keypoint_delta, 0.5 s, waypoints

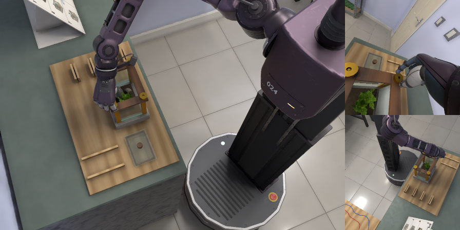R -164 1026 500, 0 100 0, -9 0 -100, 2, tips 1 28 105, 24 50 106, 5 37 59, -8 34 53, -18 34 48. Base. Camera 2066, 2 91 42, 100 -2 0

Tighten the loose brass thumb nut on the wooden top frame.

R500500501500500495501500504t513505498i492493496m500500500l500500500 B500500500
